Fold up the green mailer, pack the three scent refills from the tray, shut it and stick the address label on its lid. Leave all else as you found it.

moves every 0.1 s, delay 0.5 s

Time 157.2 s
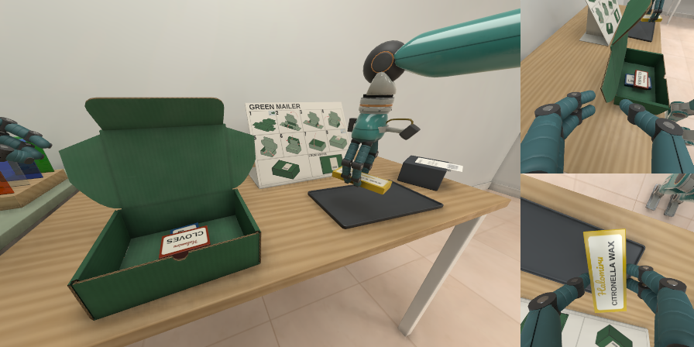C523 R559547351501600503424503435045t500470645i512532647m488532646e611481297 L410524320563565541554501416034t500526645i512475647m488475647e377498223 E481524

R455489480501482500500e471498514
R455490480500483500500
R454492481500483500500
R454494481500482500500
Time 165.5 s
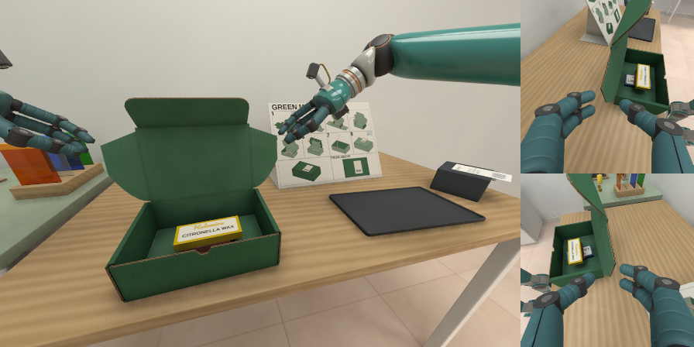C523 R523523354424565499499500600034t500474646i512525647m488525647e603492290 L424524333569565532541501409034t500526645i512475647m488475647e378498241 E489524

hold
hold
hold
R492507501t500502499i500498499m500498499 L507506502i500501500m500501500
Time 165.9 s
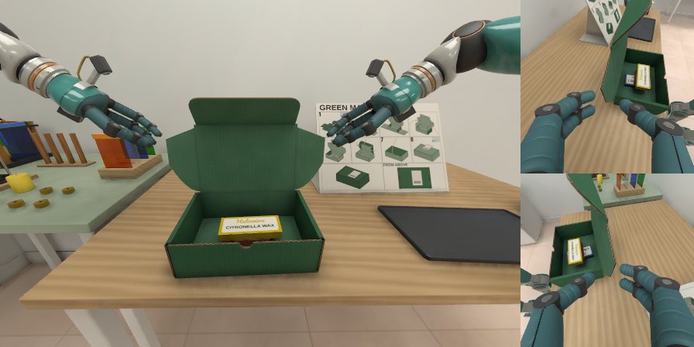C523 R544523349425565513516500599034t500474646i512525647m488525647e612492271 L443524345573565519524501403034t500526645i512475647m488475647e381498262 E500524

R485513502499501500500t500507498i500495499m500495499 L514513504501501500500t500495499i500505499m500505499
R482516503499502500500t500503499i500497499m500498499 L516516504502502501500t500498500i500502500m500501500
R482514503499502500500t500507498i500494499m500495499 L515514505t500495499i500505499m500504499
R485513502t500500501i500499500m500500501 L514513504t500499501i500502500m500502500
R488511502t500509498i500493499m500493499 L512511503t500495499i500504499m500504499
R493506501t500499502i500500501m500500501 L507506502t500486496i500511497m500511497
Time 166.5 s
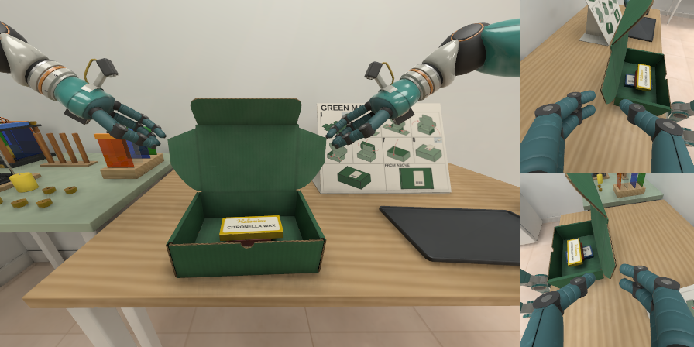C523 R542525349425565513517500599032t500475645i512525647m488524646e612493271 L445526345573565519524501403033t500526645i512476647m488476646e382499263 E500524

Rt500505499i500495499m500495499 Lt500498500i500502500m500501500
Rt500496502i500502501m500502501 Lt500493498i500506499m500506499
Rt500502501i500497501m500498501 Lt500502503i500500502m500499502
Rt500503501i500497501m500497501 Lt500500502i500502502m500501502
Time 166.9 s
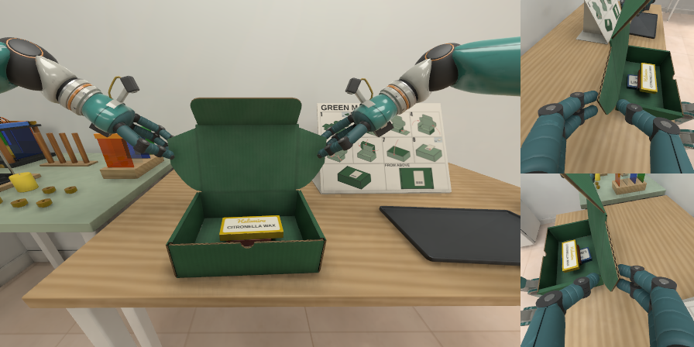C523 R535531350426565513519501598023t500480644i512520646m488521646e608496273 L452532347573566518522503403025t500522645i512480646m488480646e386502266 E500524

Rt500505500i500495500m500495500 Lt500500502i500502501m500501501
Rt500505500i500495500m500494500 Lt500497501i500504501m500504501
Rt500505500i500495500m500495500 Lt500496500i500505500m500505500
Rt500505500i500495500m500495500 Lt500495500i500505500m500505500
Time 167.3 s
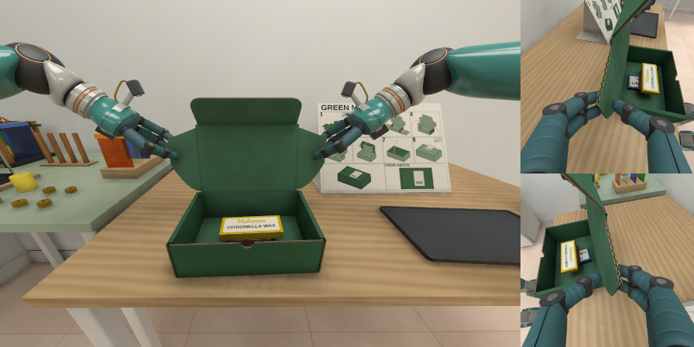C523 R534532350426565513519501598018t500482645i512518646m488518646e607497273 L453533347573566519522503403011t500514643i512486645m488486645e387503266 E500524

Rt500505500i500495500m500494500 Lt500495500i500506500m500505500
Rt500505500i500495500m500494500 Lt500495500i500505500m500505500
Rt500501500i500497500m500499500 Lt500501500i500501500m500505500
Rt500509495i500493496m500492496 Lt500491496i500508496m500507497
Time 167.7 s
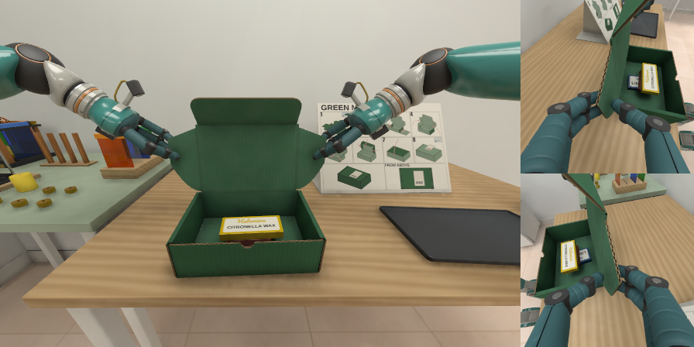C523 R534532350426565514519501598008t500487646i512513647m488513647e607497273 L453533347573566519522503403008t500513646i512489647m488487647e387503266 E500524

Rt500519489i500486492m500485492 Lt500481490i500516492m500514493
Rt500525484i500481489m500480489 Lt500473484i500520489m500518489
R500500500500502499500t500524485 L500500499500499500500t500475485i500520489m500518490
R500499496498508499500e511494494 L500499495498493499500t500475485i500521489m500519490
R500499490495514500500t500523486i500481491m500480490 L501498490495486499500
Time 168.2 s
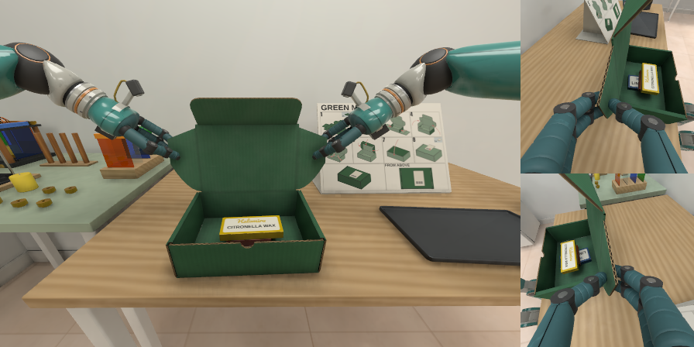C523 R534532350426565514519501598000t500491646i512509647m488509648e607497273 L453533347573566519522503403001t500510646i512493648m488492647e387503266 E500524

R498498487495517500500 L502497487494483499500
R497498487495518500500 L504497487494482499500
R496499488495518501500 L505498488494482498500
R494499489495517501500 L507498489494483497500
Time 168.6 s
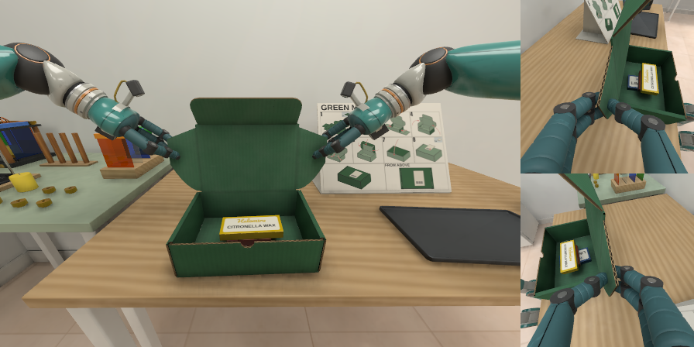C523 R534532350426566515521502598000t500494644i512507646m488508646e607497273 L453533347573566520524502403000t500508645i512494647m488493646e387503266 E500524

R492499490495517501500 L509498489495483497500
R490499490495518502500 L511498490495482497500
R488499491495518503500 L512498491495482496500
R488500492496518503500 L512498492496483496500
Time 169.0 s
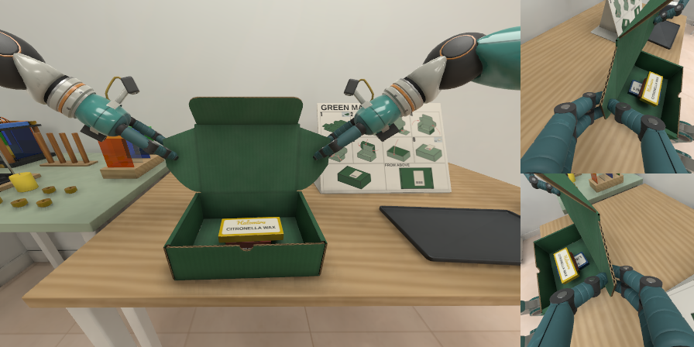C523 R533531345432568528545509589000t500494644i512506646m488509647e615494267 L454532342567567532548494413000t500508645i512494647m488493646e380502259 E500524

R488500493496517503500e498499503 L513499493496483496500
R487500494496517503500 L514499494496482496500
R487501495496518503500 L513500495496482496500
R487501496497518504500 L513500497496482496500
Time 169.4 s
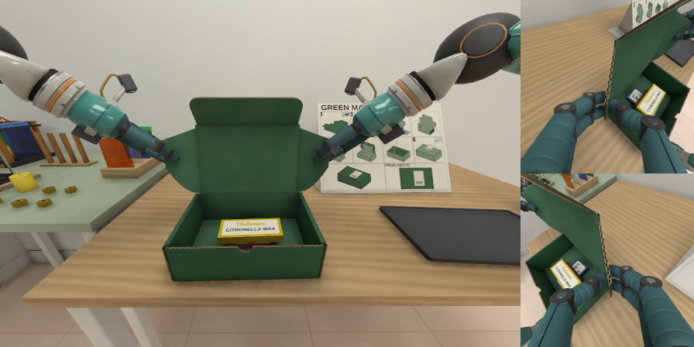C523 R531530341440569540567516573000t500494644i512507646m488508646e619490264 L456532338558569543569486429000t500507645i512494647m488493646e376500255 E500524

R486501498497517504500 L513501498497483496500
R486502499497517504500 L514501499497483495500e515514511
R487502499498518504500e482523508 L514502499497482495500
R488503498499516505500e480531504 L513502499499483495500
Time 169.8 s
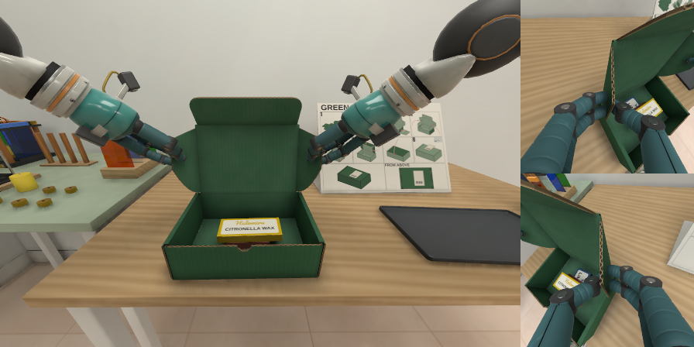C523 R527530338449569551582523552000t500493645i512507646m488508646e619489265 L460531335548569554585479452000t500508645i512494647m488494645e376502255 E500524

R490506494506511505500t500525485i500483492m500482492e487538493 L511505496504488495500i500519490m500517491e517529497
R493510488513506504500e494544481 L508508491510492496500e514540482
R495513485516502504500e497547471 L506511487515496497500e513547468
R496514485517500503500e498548464 L505513486518499498500e514550457
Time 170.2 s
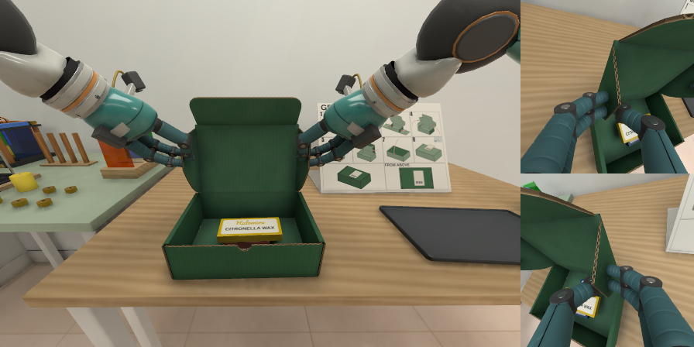C523 R523530337460569560591529528000t500492645i512506646m488507645e614495268 L465531334537569562593472477000t500509646i512495646m488494645e381507258 E500524

R496516486517499503500e496548459 L504514487518501499500e517549449
R496517488517498503500e493547454 L504515488518501500500e521545444
R496518489517498502500e490544450 L504516489518501500500e524540440
R496519490518498501500e487540447 L503517489518501501500e522531442
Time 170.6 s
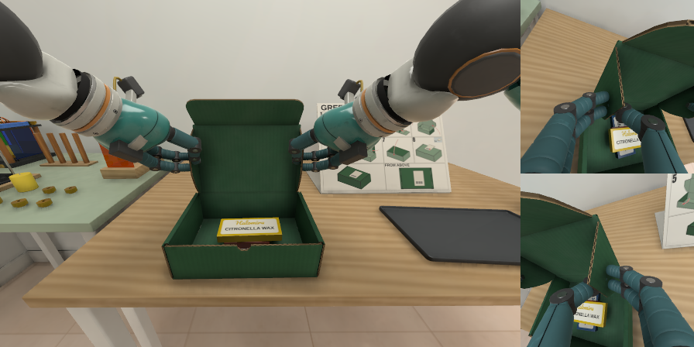C523 R521531334466559573593532518000t500491646i512506646m488508646e609510266 L468532331528561574594468490000t500509646i512495646m488493645e388519257 E500524

R497520491518498501500e483537445 L503518490518502502500
R498520493517498501500e478533444 L503518492518503502500
R498520494517498499500e472529444 L503518493518503503500e533517450
R499519495517498497500e465526445 L502518493518502505500e545517451
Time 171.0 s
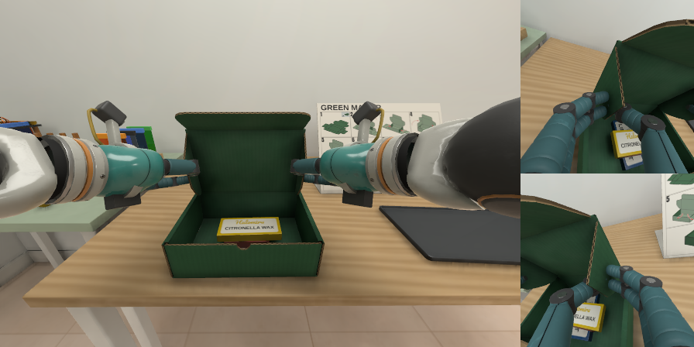C523 R521535328465536586593528525000t500491646i512506646m488508646e608529249 L468537325527538588594472483000t500509646i512494646m488493645e395539236 E500524

R501518495516498494500t500526483i500484492e461521451 L500516494516501508500t500473483i500519491m500517492e542512461
R503516497513498492500e462515460 L499514496513502510500
R502511499507499494500e475508477 L499509498508502507500
Re490502492
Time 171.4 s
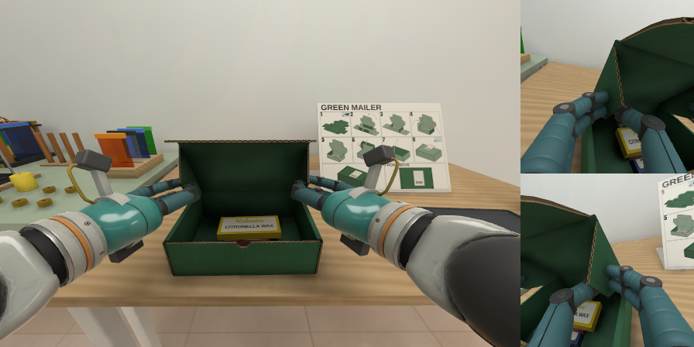C523 R521540324465512593593519532000t500491646i512506646m488508646e601545226 L468542321527513595595480476000t500509646i512494646m488493645e403549213 E500524

R500505501
L502502501
Rt500520488i500488494m500487494 L502503501499500501500
Rt500507497i500496499m500495499
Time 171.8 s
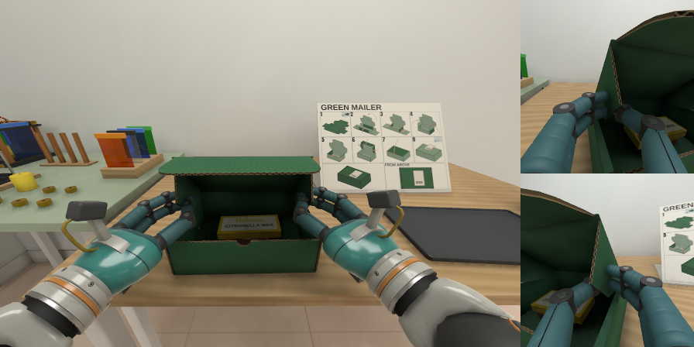C523 R522545321464495593593503536000t500492645i512506645m488507646e585554205 L467547319528495596596497472000t500509646i512494646m488494645e420554195 E500524

R500504501500500499500t500499500i500501500m500501500 Lm500515494
Rt500498500i500502500m500502500
Rt500497499i500503500m500503500
Rt500497499i500504500m500504500
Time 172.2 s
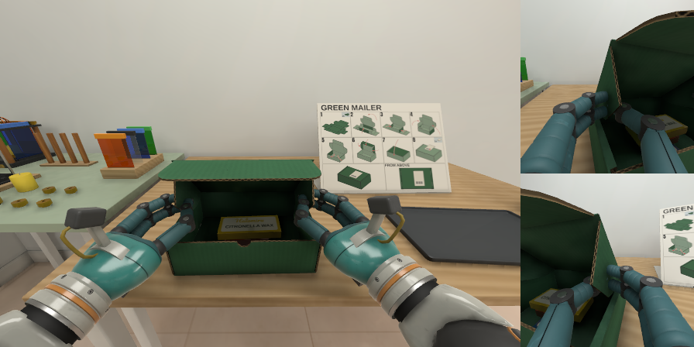C523 R522546321464494593593502536000t500492645i512506645m488507646e583554203 L466548318528494596596498472000t500509646i512494646m488494645e422554193 E500524

Rt500495500i500506500m500506500
Ri500506500m500506500
Ri500505500m500505500
Ri500502501
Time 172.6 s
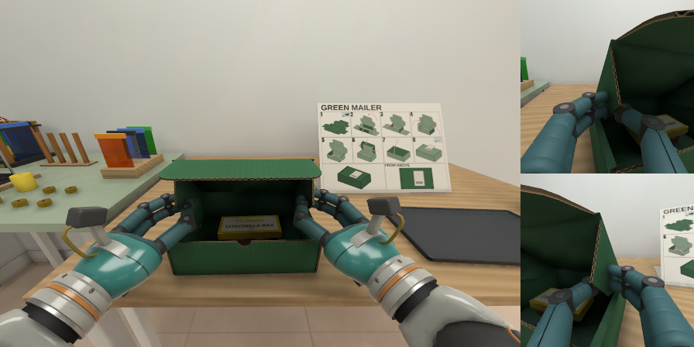C523 R522546321464494593593501536003t500489646i512509646m488510646e582554203 L467547319528494596596498472000t500509646i512494646m488494645e422554194 E500524

R500501499i500499501m500501501
R500501488m500499501
R501500476m500497500e496499472
R501499468e495497465
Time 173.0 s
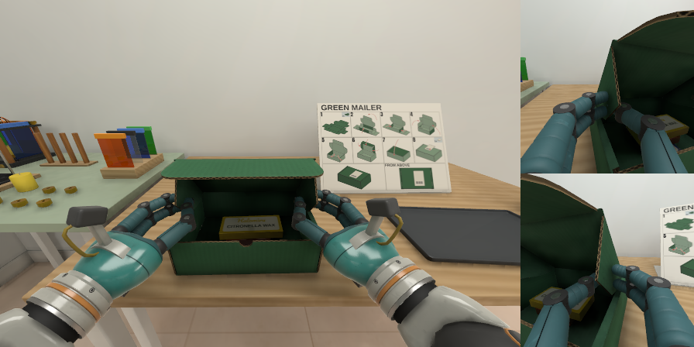C523 R522547321464494593593501536014t500485645i512515646m488516646e582554203 L467547319528494596596498472000t500509646i512494646m488494645e422554194 E500524

R503498468499499500500i500498499e502494467
R508497474493498500500e532488488 Lt500473483m500516493
R514497483486496499500e561479516
R519496495482493497500e576469539
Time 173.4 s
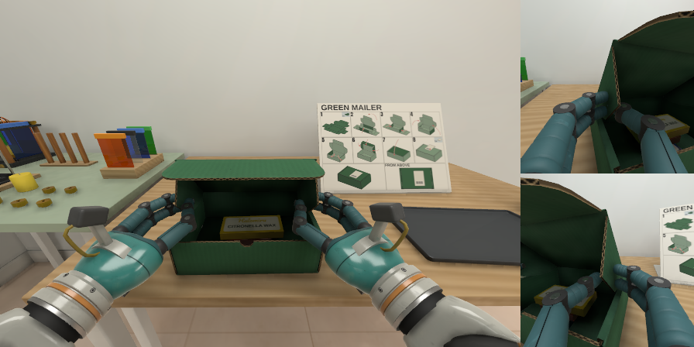C523 R522547318464494593593501536016t500484646i512517647m488518647e582554200 L467548319528494596596498472000t500509646i512494646m488494646e422554194 E500524

R522492504481489495500e578456555 L501501500
R523489509482486494500e572442558
R522485512484484494500e562431554
R519481512487482494500e551419552 Lt500472482i500517492
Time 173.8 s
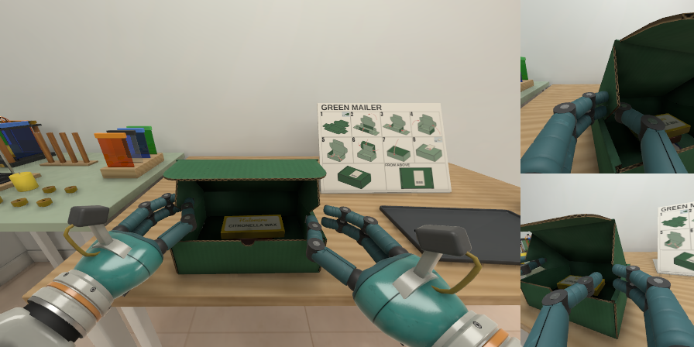C523 R525546306462501593593504538014t500484646i512515646m488515647e586551189 L467547319528494596596498472000t500508645i512495646m488493646e422554194 E500524

R515481511489482495500t500495500i500504500m500504500
R509481509492485496500t500487500i500513500m500512500
R504483506495487496500t500480500i500521500m500520500
R500486503496488497500t500481500i500520500m500520500e503446524
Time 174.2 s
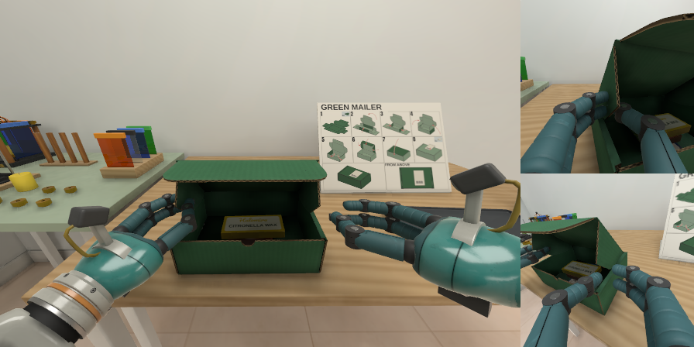C523 R534542307448527581585509552014t500484646i512515646m488515646e619533209 L467548319528494596596498472000t500508645i512495646m488493646e422554194 E500524

R500487503496489498500e499451521
R498489502497491498500e497456519
R499491502498494499500e494465516
R500492503498495498500e496478509
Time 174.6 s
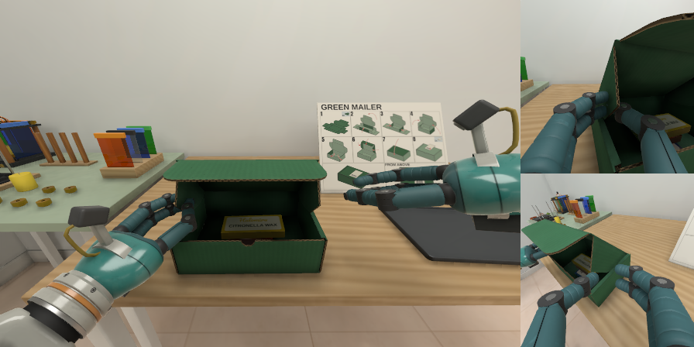C523 R538534311433542561571511570029t500476646i512522646m488522647e636498229 L467548318528494596596498472000t500508645i512494646m488493646e422554194 E500524

R500492502498495498500t500499500e498492504
R497492500498493499500e500502501
R496491500499493499500
R495489501499493499500
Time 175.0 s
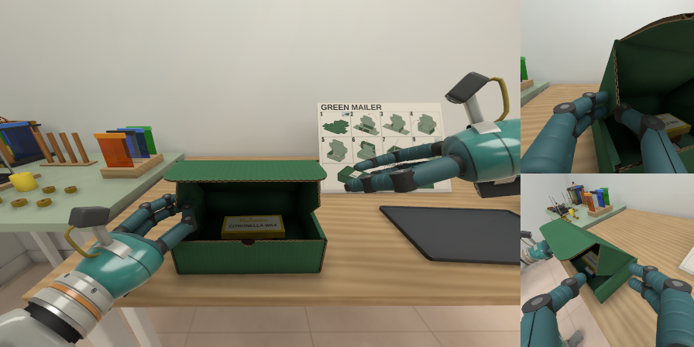C523 R538529311426547549560512579060t500461646i512538646m488538647e636476239 L467548319528494596596498472000t500508645i512494646m488493646e422554194 E500524

R492486502497488498500
R485480504496481497500
R472483505495479498500
R459490505496479499500
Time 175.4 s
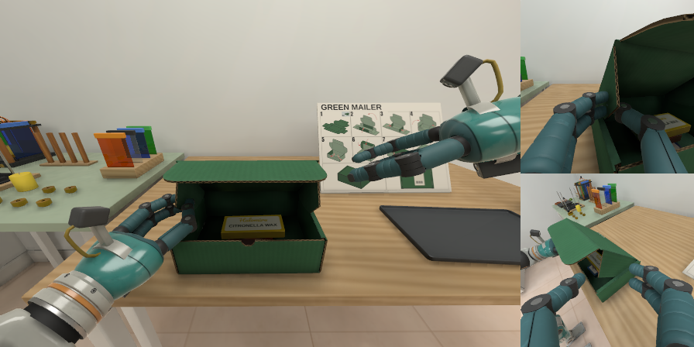C523 R538525313424549542554512583061t500460646i512538646m488539646e635471241 L467548319528495596596498472000t500508645i512494646m488493646e422554194 E500524

R452497504497480499500
R449501503497482499500
R447504503497483500500
R449504503497484500500e453512540
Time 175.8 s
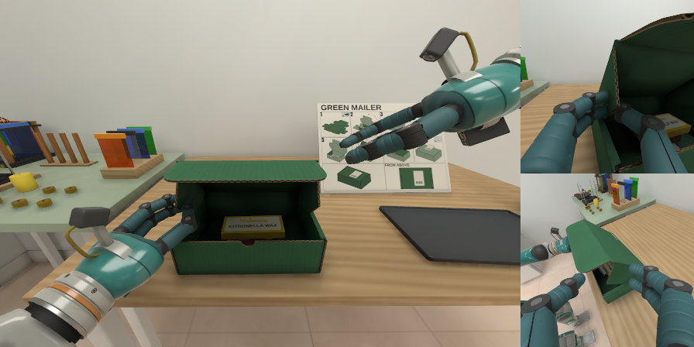C523 R532519314419554523536514592062t500460646i512539646m488539646e633475246 L467548319528495596596498472000t500508645i512494646m488493646e422554194 E500524

R467502502498490500500
R488500501
R500500500500500500500
hold
